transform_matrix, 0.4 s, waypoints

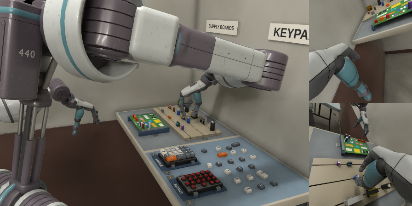R 708 -84 67, 0 0 -100, -34 94 0, 11, tips 22 36 153, 23 81 155, 9 54 92. L 425 339 -13, 5 2 -100, -100 2 -5, 119, tips 21 14 152, 30 -130 154, 6 -130 154. Base. Camera -410 -621 528, 79 52 -32, 56 -83 2
right matrix: -0.941 -0.338 0.001 0.708 -0.338 0.941 0.003 -0.084 -0.002 0.003 -1.000 0.067; gripper: 0.011; thumb: 0.022 0.036 0.153; index: 0.023 0.081 0.155; middle: 0.009 0.054 0.092
left matrix: -0.020 -0.998 0.052 0.425 -1.000 0.021 0.018 0.339 -0.019 -0.052 -0.998 -0.013; gripper: 0.119; thumb: 0.021 0.014 0.152; index: 0.030 -0.130 0.154; middle: 0.006 -0.130 0.154
base: 0.000 0.000 0.000

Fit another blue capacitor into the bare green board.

right matrix: -0.941 -0.339 0.000 0.708 -0.339 0.941 0.003 -0.084 -0.001 0.003 -1.000 0.048; gripper: 0.012; middle: 0.009 0.054 0.093
left matrix: -0.020 -0.998 0.052 0.425 -1.000 0.021 0.018 0.338 -0.019 -0.052 -0.998 -0.013
